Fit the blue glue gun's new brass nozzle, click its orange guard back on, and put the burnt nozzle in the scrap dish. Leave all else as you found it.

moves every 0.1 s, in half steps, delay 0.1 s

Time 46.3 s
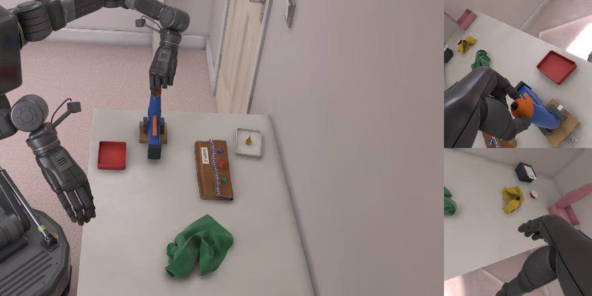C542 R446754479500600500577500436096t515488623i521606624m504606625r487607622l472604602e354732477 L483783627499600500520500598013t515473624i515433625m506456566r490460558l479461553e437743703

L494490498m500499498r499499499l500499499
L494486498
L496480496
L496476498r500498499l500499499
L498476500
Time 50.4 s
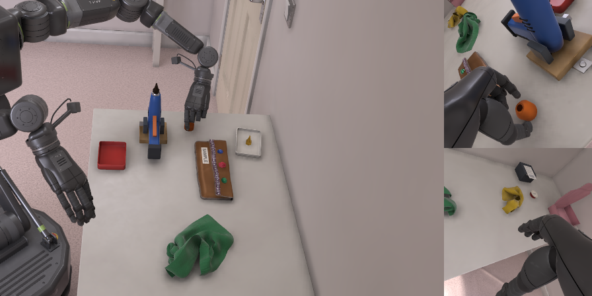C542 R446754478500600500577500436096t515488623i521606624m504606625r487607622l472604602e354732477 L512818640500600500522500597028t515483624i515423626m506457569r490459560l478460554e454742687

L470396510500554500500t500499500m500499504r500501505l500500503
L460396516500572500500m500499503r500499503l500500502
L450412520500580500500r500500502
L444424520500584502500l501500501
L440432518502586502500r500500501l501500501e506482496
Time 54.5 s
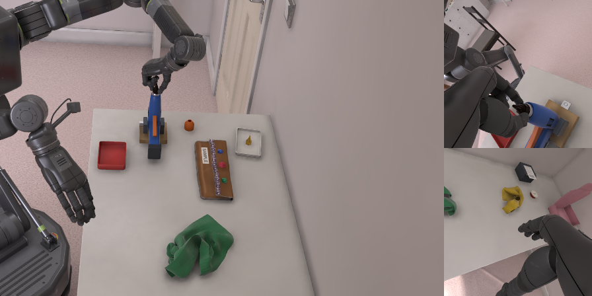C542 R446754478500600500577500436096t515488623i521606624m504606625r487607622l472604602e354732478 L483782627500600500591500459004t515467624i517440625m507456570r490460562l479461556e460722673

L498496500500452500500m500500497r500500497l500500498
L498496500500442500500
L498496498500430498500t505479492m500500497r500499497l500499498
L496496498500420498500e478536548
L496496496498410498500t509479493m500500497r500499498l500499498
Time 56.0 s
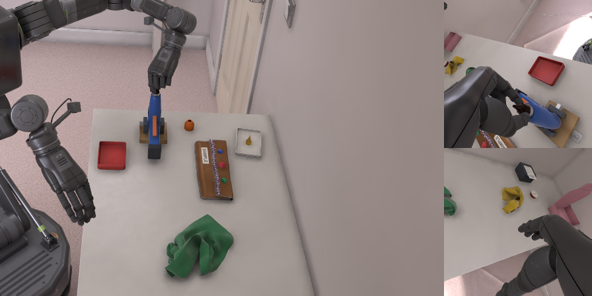C542 R446754478500600500577500436096t515488623i521606624m504606625r487607622l472604602e354732477 L483782627500600500541501591005t516468624i516441625m507455563r490457556l478458551e442743700

L494498500502478500500t502480493i503519493
L494498500502452500500t502482493i503517493
L494498500500420500500t502483494i503516494
L494498500500400500500e440552534
L494498500500386500500t503484495i502515495
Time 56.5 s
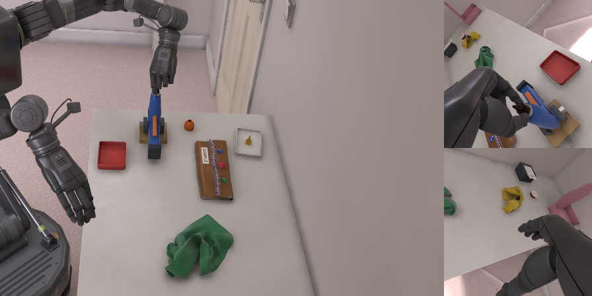C542 R446754479500600500577500436096t515488623i521606624m504606625r487607622l472604602e354732477 L483782627499600500497500600005t515468624i516440625m507455563r490457556l478458551e434749705

L494496500502382500500t504485495i502515495
L494498500502384498500i502514495e468516514
L496498498502386498500t504486496
L496498498500386498500
L494496498500388500500e538470482
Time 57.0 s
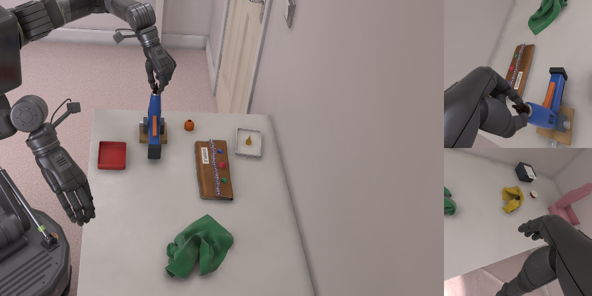C542 R446754478500600500577500436096t515488623i521606624m504606625r487607622l472604602e354732477 L483782627500600500423500563005t515468624i516440625m507455563r490457556l478458551e427754708

L494498498502386500500
L496498496502384500500t504487496
L496498496504382500500
L496496496502382500500
L496496496504380500500
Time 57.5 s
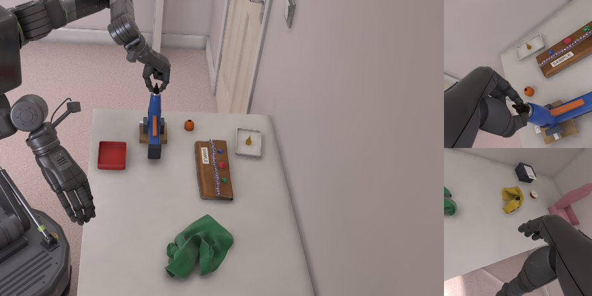C542 R446754479500600500577500436096t515488623i521606624m504606625r487607622l472604602e354732478 L483782627500600499403499475005t515467624i515439626m507455563r490457556l478458551e441742700

L496498496504380500500e578430404
L496498496504382502500e560420408
L498496498502384502500e542418416
L498496498502416500500
L498496498502458500500e510470472
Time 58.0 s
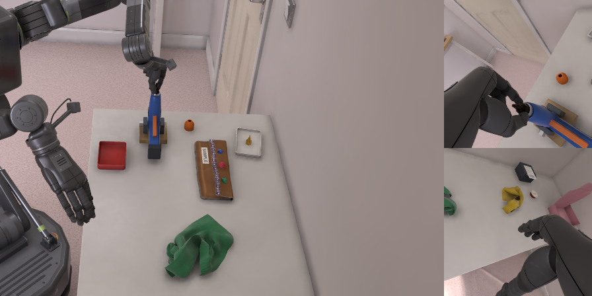C542 R446754478500600500577500436096t515488623i521606624m504606625r487607622l472604602e354732478 L483781627500600499470499405005t515466624i515439626m507455563r490457556l478458551e458723677

hold
hold
hold
L498496498502514500500t502493498i502509497
L498496498502528500500t500499500i500502500
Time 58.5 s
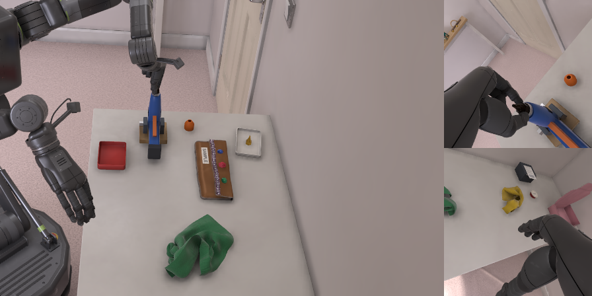C542 R446754479500600500577500436096t515488623i521606624m504606625r487607622l472604602e354732478 L483781627500600499475499403005t516466624i515439626m507455563r490457556l478458551e458721676

L498496498502556500500t500501500i500499500
L498498500500580500500t500502500i500499500
L496498500500604500500t500502500i500499500
L496498500500618500500t500503500i500499500
L496498500500626500500t500506500i500496499m500501503r500501502l500501501
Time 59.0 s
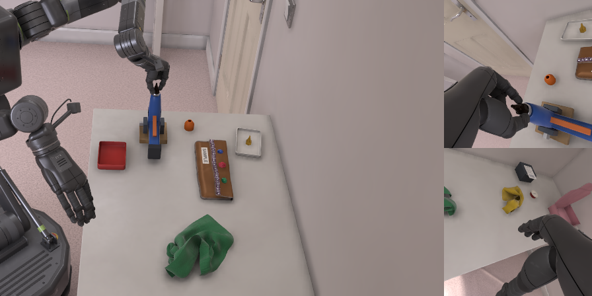C542 R446754478500600500577500436096t515488623i521606624m504606625r487607622l472604602e354732478 L483782627499600499426499433009t516469624i515435626m507455563r490457556l478458551e454727685

L496498500500626500500t500505500m500502504r500501504l500501503e410606594
L496498500500626498500i500498499m500501507r500503505l501503504
L498496502500622498500t499501500m500500506r500501506l501501505e404558566
L498498502500618498500m500500505e418526550
L498498502500614500500r500499503l500500503
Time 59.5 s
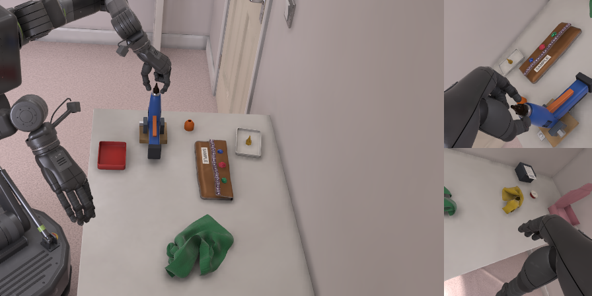C542 R446754479500600500577500436096t515488623i521606624m504606625r487607622l472604602e354732478 L483781627499600500404499528015t515474624i515432625m507457571r490460563l479461556e434748705

L498496500498612500500m499500502r500500502
L500496498498610500500m499500502r500500502l500500502
L500498498498612500500e516498492
L500500498498614500500
L498498498500620500500m500499501
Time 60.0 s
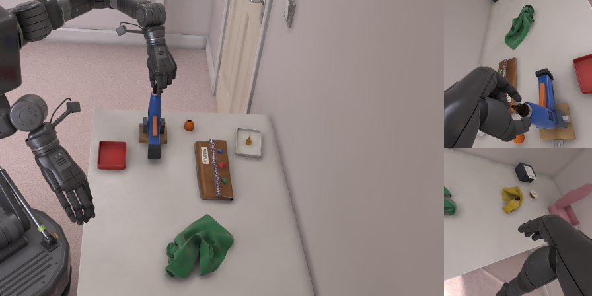C542 R446754479500600500577500436096t515488623i521606624m504606625r487607622l472604602e354732478 L483781627499600500464499593015t515474624i515432625m506457574r490459566l478461559e428749709

L498498498500624500500
L498498498500628500500
L498498498498626500500
L498496498498626500500
L496498498500628500500e574456418
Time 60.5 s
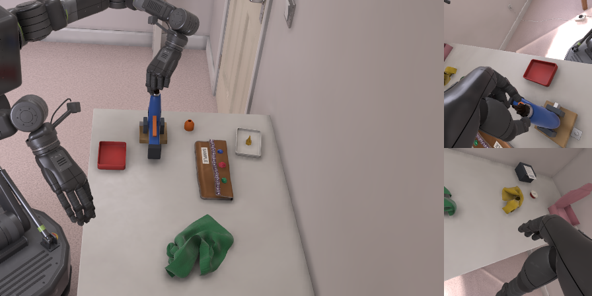C542 R446754478500600500577500436096t515488623i521606624m504606625r487607622l472604602e354732478 L483781627500600500560500580016t515474624i515432625m506456574r490459566l478461559e444740698

L496498498500626498500e564456416
L496498500500626498500
L498496500500626498500e544466428
L498496500502624500500e534460434
L498496500502624500500e522442442
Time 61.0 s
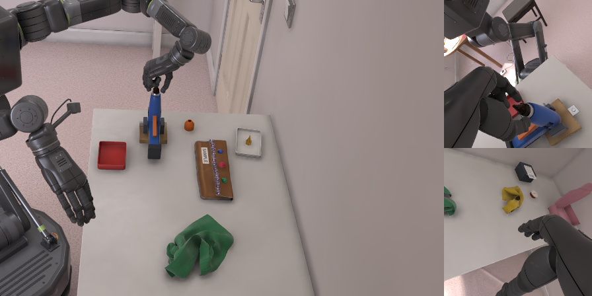C542 R446754478500600500577500436096t515488623i521606624m504606625r487607622l472604602e354732478 L483781627500600500598500478016t515474624i515432625m506456574r490459566l478461559e460729677

L496498500502622500500e512438452
L496496500500612500500e504450468
L496498500500576500500
L498498500
hold
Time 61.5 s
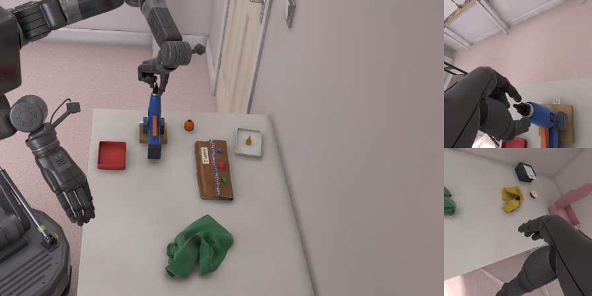C542 R446754478500600500577500436096t515488623i521606624m504606625r487607622l472604602e354732478 L483781627500600500558500419016t515474624i515432625m506456574r490459566l478461559e461720670

hold
Li500499500
L496498498500498500500t500496500i500503500
L496498500500496500500
L498498500500494500500t500496500i500504500
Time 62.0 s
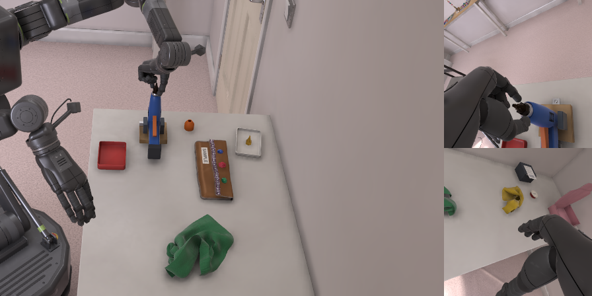C542 R446754478500600500577500436096t515488623i521606624m504606625r487607622l472604602e354732478 L483781627500600500558501419013t515472624i515433625m506456574r490459566l478461559e461720670

L498498500500488500500t500496500i500504500
L498498500500472500500i500504500e500500500
L496496500500448498500t500497500i500504500
L496496500500418498500t500496500i500504500e494506516
L498498500500396500500t501500500i500501500
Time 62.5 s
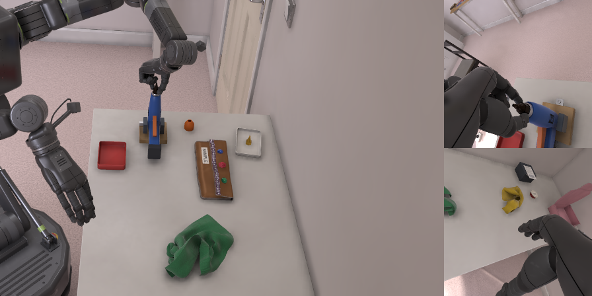C542 R446754478500600500577500436096t515488623i521606624m504606625r487607622l472604602e354732478 L483781627500600500576500435007t515468624i515437626m506456574r490459566l478461559e461720670

L498498500498384500500t501495498i501505498m500500499r500500499
L498498500500382500500t502489496i502511496m500500497r500500497l501500497e476548560
L496496500500380500500t502486496i502514496
L498496502500380500500m500500497r500500497
L496496502500380498500i501512496m500500497r500500497l501500498
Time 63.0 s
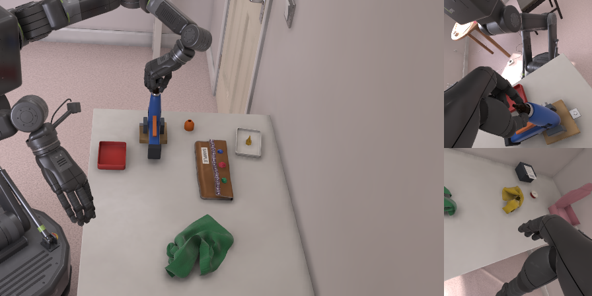C542 R446754479500600500577500436096t515488623i521606624m504606625r487607622l472604602e354732478 L483782627500600500597500525005t514467624i516439625m506456572r490459563l479461557e457728682

L496496500500380500500m500500497l501500498
L496496500500380500500m500500497r500500497l500500498
L496496500500380500500
L496496500500380498500m500500497r500499497l500500498e420576560
L494496500500380498500
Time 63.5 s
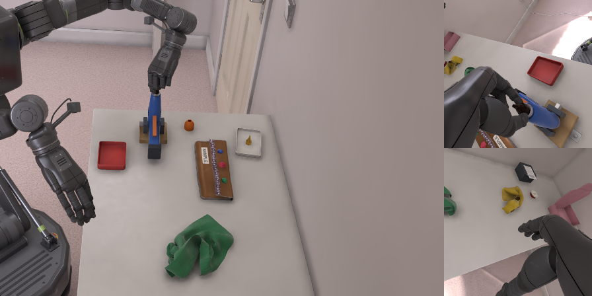C542 R446754478500600500577500436096t515488623i521606624m504606625r487607622l472604602e354732477 L483781627499600500522500597005t514467624i515439625m506456567r490459559l479461554e438746702

L494496498500380498500t503487496m500500497r500499498l500499498
L494496498500380498500e444542526
L496496498502382498500t504487496m500499497r499499499l500499499
L496496498502384498500
L496496496502386498500e510488498
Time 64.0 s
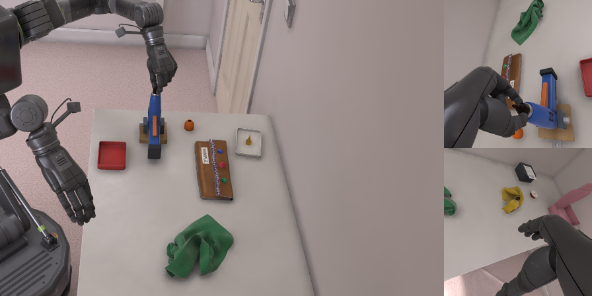C542 R446754479500600500577500436096t515488623i521606624m504606625r487607622l472604602e354732478 L483781627499600500432499573005t514467624i515439625m506455563r490458557l478459552e427754708

L496496496500384498500r500499499l500499499
L496496496502384498500
L496496496502382498500
L496496496502380498500
L498496496502378498500
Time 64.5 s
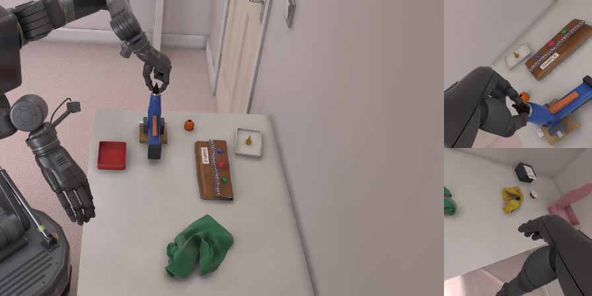C542 R446754479500600500577500436096t515488623i521606624m504606625r487607622l472604602e354732478 L483781627499600499400499496005t514467624i515438625m506455562r490457556l478458551e436746704

L498496496504378500500e594424406
L498496496504380500500e580426402
L498496496504382500500e562418404
L498496498504386500500e544416412
L498494498504416500500
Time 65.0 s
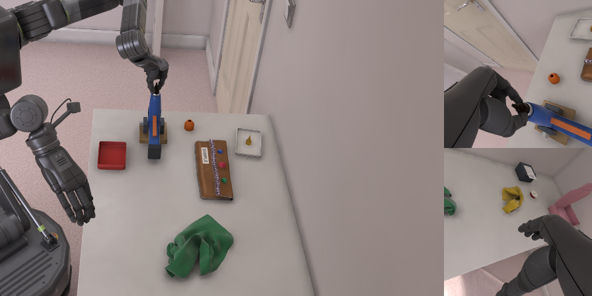C542 R446754478500600500577500436096t515488623i521606624m504606625r487607622l472604602e354732478 L483781627500600499456499410005t514466624i515438625m506455562r490457556l478458551e457725680

L498494498502456500500
hold
hold
hold
L498496498502512498500t502492498i501509498
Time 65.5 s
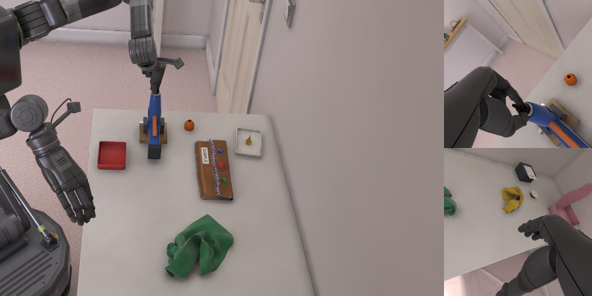C542 R446754479500600500577500436096t515488623i521606624m504606625r487607622l472604602e354732478 L483781627500600500475499403005t515466624i515438625m506455562r490457556l478458551e459722676

L498496498502526498500t500498500i500502500
L500496500500554500500t500501500i500499500e484508528
L500496500500580500500t500502500
L496498500500604500500t500502499i500499499
L494498500500618500500t500502500i500498500
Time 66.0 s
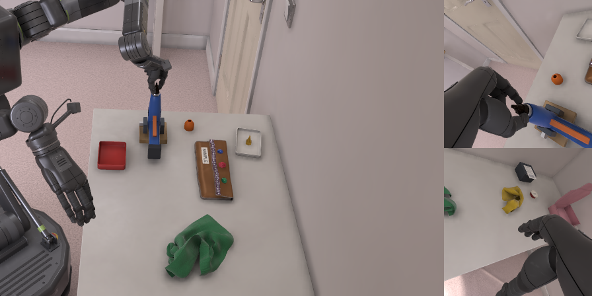C542 R446754478500600500577500436096t515488623i521606624m504606625r487607622l472604602e354732478 L483781627500600500440500420008t515468624i515436626m506455562r490457556l478458551e456724681

L496498500500624500500t500504500i500496500
Re500500498 L496498500500624500500e410610592
L496498500500624500500t500503500i500499500m500501503r500501502l500501501
L498498502500622498500t500502500m500501506r500503503l501503503e402558568
L498496500498618498500r500502506l501502505
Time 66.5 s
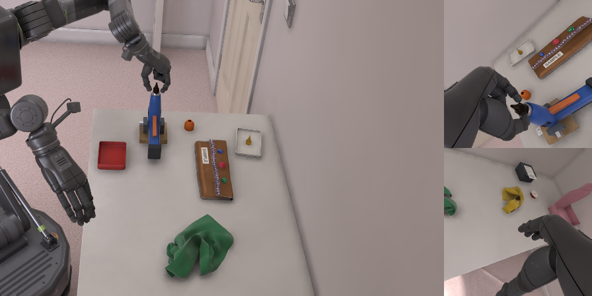C542 R446754479500600500577500436096t515488623i521606624m504606625r487607622l472604602e354732478 L483781627499600501400499509014t515473624i515432625m506456564r490458557l478459551e439745702

L498498502498612498500m500502505r500501504
L498496500498610500500m500502504
L500498500500610500500m500501504r500500502l500500502
L500498498500612500500r500500502
L500498498500616500500r500500502l500500502
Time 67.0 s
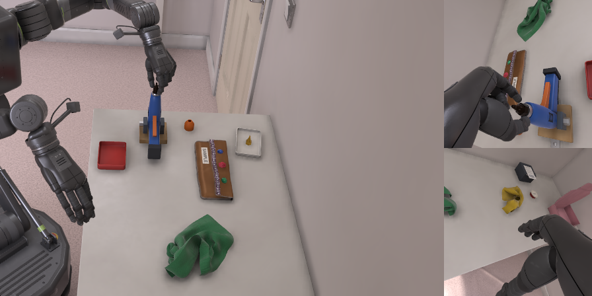C542 R446754479500600500577500436096t515488623i521606624m504606625r487607622l472604602e354732478 L483781627500600501447499585013t515473624i515432626m506458572r490460563l478461557e427750709

L498498498500618500500m500499502r500500502
L498498498500624500500r500500502l501500502
L498498498498626500500r500500502
L498496498498628500500m500499501
L496498498500628500500
